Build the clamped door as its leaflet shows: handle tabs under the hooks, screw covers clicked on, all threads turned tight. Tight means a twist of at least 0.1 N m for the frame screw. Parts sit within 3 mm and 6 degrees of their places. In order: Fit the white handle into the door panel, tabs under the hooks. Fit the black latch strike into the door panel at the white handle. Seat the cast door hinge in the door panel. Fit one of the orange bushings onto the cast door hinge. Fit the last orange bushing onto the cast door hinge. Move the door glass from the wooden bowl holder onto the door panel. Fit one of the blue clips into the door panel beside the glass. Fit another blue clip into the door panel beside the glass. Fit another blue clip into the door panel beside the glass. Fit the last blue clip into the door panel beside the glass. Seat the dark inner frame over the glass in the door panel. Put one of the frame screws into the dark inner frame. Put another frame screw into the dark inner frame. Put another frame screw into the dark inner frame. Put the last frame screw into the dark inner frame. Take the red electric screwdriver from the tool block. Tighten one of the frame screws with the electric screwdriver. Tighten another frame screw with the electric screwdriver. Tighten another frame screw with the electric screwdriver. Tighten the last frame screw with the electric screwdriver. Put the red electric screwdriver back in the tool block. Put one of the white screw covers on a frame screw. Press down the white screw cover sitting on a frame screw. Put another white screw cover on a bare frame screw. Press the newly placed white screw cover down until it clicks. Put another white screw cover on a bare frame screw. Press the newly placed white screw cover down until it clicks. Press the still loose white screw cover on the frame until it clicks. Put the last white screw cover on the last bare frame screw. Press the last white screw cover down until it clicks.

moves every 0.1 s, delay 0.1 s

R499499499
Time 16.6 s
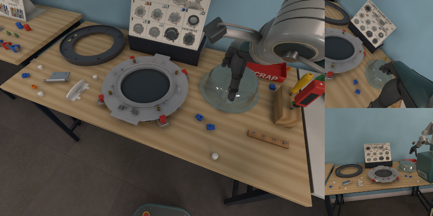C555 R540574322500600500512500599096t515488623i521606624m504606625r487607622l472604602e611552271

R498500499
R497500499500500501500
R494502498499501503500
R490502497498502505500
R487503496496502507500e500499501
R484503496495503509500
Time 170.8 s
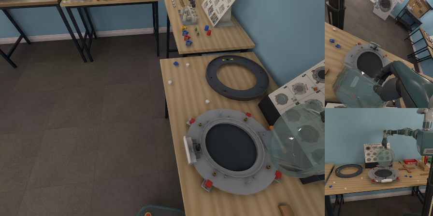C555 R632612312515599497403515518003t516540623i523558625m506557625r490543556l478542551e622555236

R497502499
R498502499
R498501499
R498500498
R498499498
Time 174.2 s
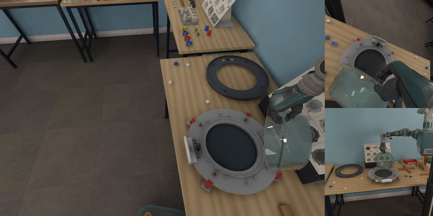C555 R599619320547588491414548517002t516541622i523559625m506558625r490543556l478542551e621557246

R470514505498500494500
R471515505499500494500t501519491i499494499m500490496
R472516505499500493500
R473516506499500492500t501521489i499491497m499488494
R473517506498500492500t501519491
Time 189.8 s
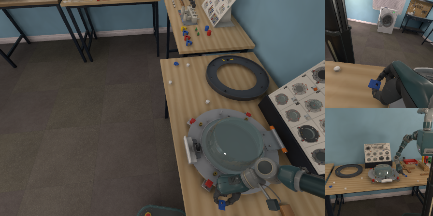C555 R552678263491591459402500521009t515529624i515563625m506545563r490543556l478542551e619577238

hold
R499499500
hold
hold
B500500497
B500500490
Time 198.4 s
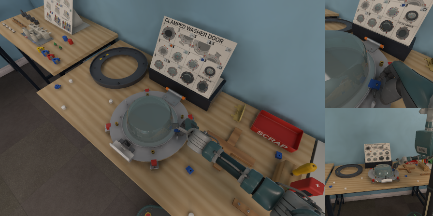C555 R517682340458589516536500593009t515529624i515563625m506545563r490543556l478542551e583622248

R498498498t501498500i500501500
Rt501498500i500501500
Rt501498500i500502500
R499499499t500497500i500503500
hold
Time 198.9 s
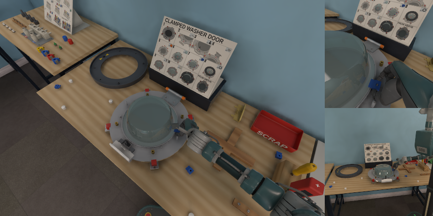C555 R517682340458589516537500593013t516527624i515566625m506545563r490543556l478542551e583622248

Rm500500502r500499502l500499501
hold
R499499499
R499497499t500498500
R501493498
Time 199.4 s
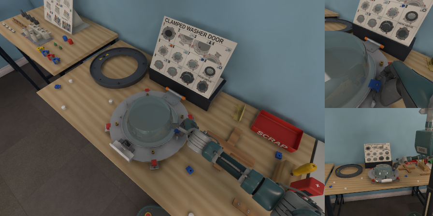C555 R517681340458589516536501593016t515525624i515569625m506545565r490541558l478541552e583622248

R504487498500499500500
R508481496500498499500t500496501i500502500m500499501r500500501l501500501
R517475495500495497500t500496501i500504500m500499505r500498503l501499504
R526470493499492496500t500497500i500504500m500499507r500499506
R535466492498488495500i500503500m500500506e543459502
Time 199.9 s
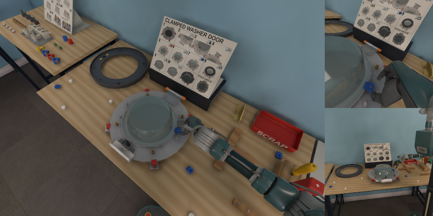C555 R522672339459590514532499595021t515521625i515571625m506544568r490540560l478540554e589618248

R541463491498485493500m500500505r500500504l500500503e547450501
R545462489499483492500l500500502
R545463488499482493500r500500502
R540466489499484494500l500500501
R534471491499486494500
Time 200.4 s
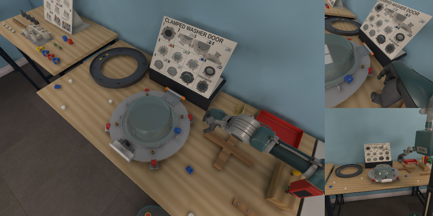C555 R545654333469595503504499600023t515520624i515573625m506543574r490540565l478540558e610593246

R524479494499490495500
R515486496500494497500l500499501
R506494497500497499500
R501498498
Rl501500501
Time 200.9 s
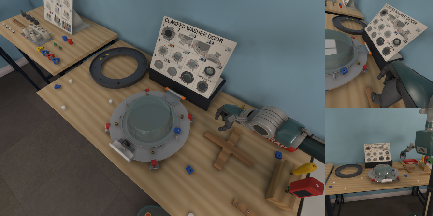C555 R554646331474597499491499600023t515520624i515573625m506543574r490540566l478539559e617580242

hold
hold
R499503499
R499509499e501506500
R498515499e501514500
R499521499e500520500
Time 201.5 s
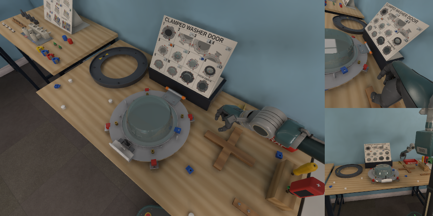C555 R555647331474597499491499600023t515520624i515573625m506543574r490540566l479539560e617579242

R499525499e499522500
R499524499e500522500
R498523499e500522500
R498521499e500521500
R499520499e500520500
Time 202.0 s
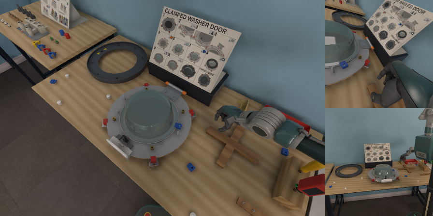C555 R554649331474597499491499600023t515520624i515573625m506543574r490540566l479539560e617579242

R499519499e501520499
R499521499e500522499
R499520499e500521500
R499521499e500521500
R499521499e500521500
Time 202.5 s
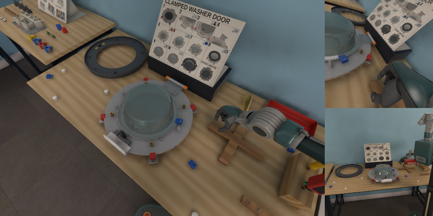C555 R555648331474597499491499600023t515520624i515573625m506543574r490540566l479539560e617579242

R498521499e500521500
R498520499e500520500
R499519499e500519500
R499516499e501518499
R499511499e502515499
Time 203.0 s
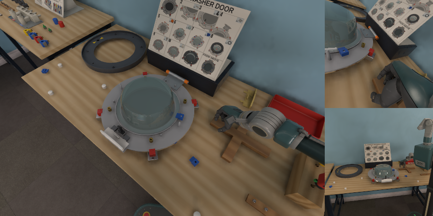C555 R555648331474597499491499600023t515520624i515573625m506543574r490540566l479539560e617579242

R499505500
hold
hold
hold
hold
R505497497500498499500
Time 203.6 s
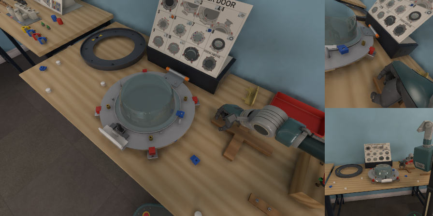C555 R555646331474597499491499600023t515520624i515573625m506543574r490540566l479539560e617579242

R512492495501495498500
R525486492501490496500
R535480490501486494500
R546475488502483492500
R551472485503480492500
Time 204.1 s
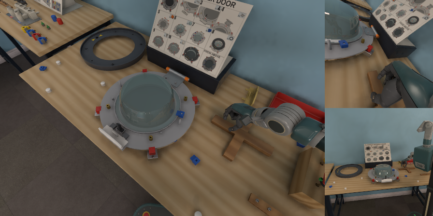C555 R565641329480598497478499598023t515520624i515573625m506543574r490540566l479539560e620571237

R554471484504478492500
R555472484505478492500
R556476484506478492500
R557482484506477492500
R558489483507476492500
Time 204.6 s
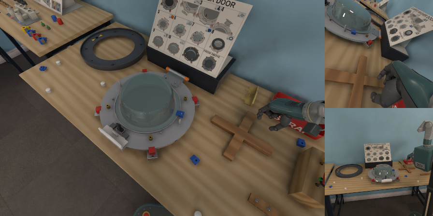C555 R595628322497600501445497583023t515520624i515573625m506543574r490540566l479539560e623557224

R559495483508476493500
R560499483508477494500
R558503483509477494500
R549512485508480495500
R538523489506485496500
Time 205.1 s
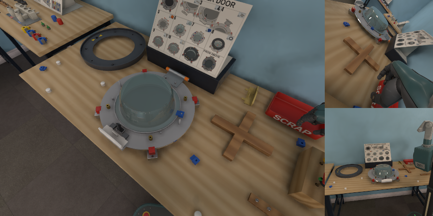C555 R627626314505598517416496554023t515520624i515573625m506543574r490540566l479539560e623554222

R523533493503490497500
R511537496502495498500
R503531498
R500520498
R499509499
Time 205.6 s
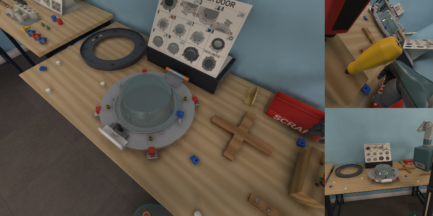C555 R639642311506597524408496539023t515520624i515573625m506543574r490540566l479539560e622563228

hold
hold
hold
R499499499
R499501499500499500500
R499506500
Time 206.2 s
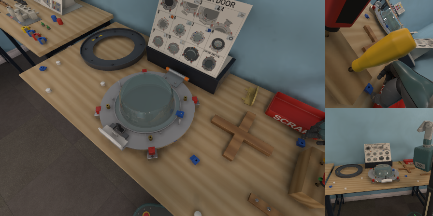C555 R639644311506597524408496540023t515520624i515573625m506543574r490540566l479539560e622564229

R499513502
R500520503
R500523503500499499500t500502500i500497500e496515515
R499521503t500504500i500495500
R499514503
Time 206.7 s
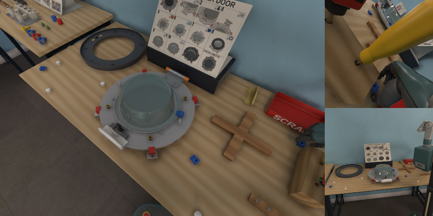C555 R639654313506597524408496538021t515521624i515572625m506543574r490540566l479539560e621569233

R499507500t500504500i500495500
Rt500503500i500495500
R499499499t500503500i500495500
Rt500503500i500495500
Rt500503500i500495500
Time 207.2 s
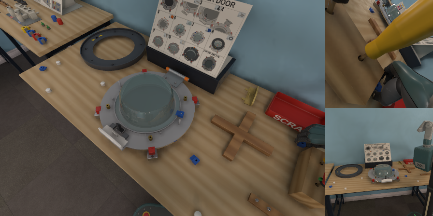C555 R639657313506597524408497538013t515526624i515565626m507543574r490540566l479539560e620572236

Rt500504500
Rt500505499i501494498l500500499
Rt501511497i502488496m500500497r500500497l500500497
Rt501517495i503483494
Rm500500497
Rt501517495i502483494m500500497r500500497l501501498
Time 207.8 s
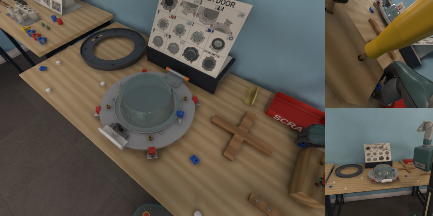C555 R639657313506597524408497538010t515528624i516562625m507544572r490540563l479539558e620572236

Rt502517495m500500497l501501498
Rm500500497r500500497l501501498
Rm500500497r500500497l500500498
hold
R499495499m500500497r499501497l500500498
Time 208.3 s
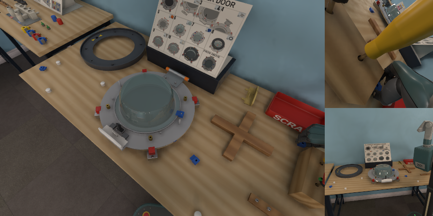C555 R639657313506597524408497538009t515528624i515562625m507544568r491540560l479540555e620572236

R499489499
R499477499m500500497l500501498
R498466499
R498452499m500501498r500501499
R498442499
